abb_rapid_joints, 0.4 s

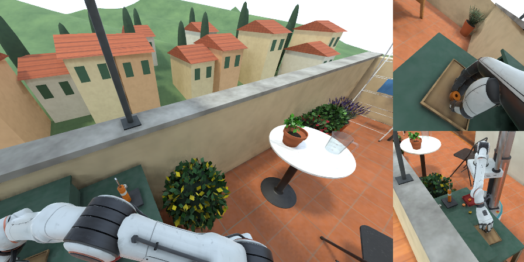R joints -70 58 63 29 40 -74, 243 775 791, 0 0 -100, -27 96 0, 23, tips 21 43 177, 34 88 179, 9 87 178, -14 57 94, -31 56 84. Torso joints 487. Base. Camera 25 143 1565, 77 -16 -62, -20 -98 0
MoveAbsJ [-69.7,58.2,62.5,28.8,39.9,-74.0], vmax, fine, tool0;
g_MoveTo 22.9;
Set_thumb [21.1,43.4,177.5];
Set_index [34.3,88.5,178.6];
Set_middle [9.0,86.8,178.5];
Set_ring [-14.3,56.9,93.8];
Set_little [-30.6,55.9,84.5];
Set_torso [486.9];
Set_base [0.0,0.0,0.0];

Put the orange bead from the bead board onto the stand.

MoveAbsJ [-69.7,58.1,62.7,28.8,39.9,-74.1], vmax, fine, tool0;
g_MoveTo 5.9;
Set_thumb [22.2,59.9,172.8];
Set_index [32.9,80.7,176.2];
Set_middle [9.0,82.7,176.1];
Set_ring [-14.2,56.9,88.4];
Set_little [-29.2,57.0,79.2];
Set_base [0.0,-0.1,0.0];
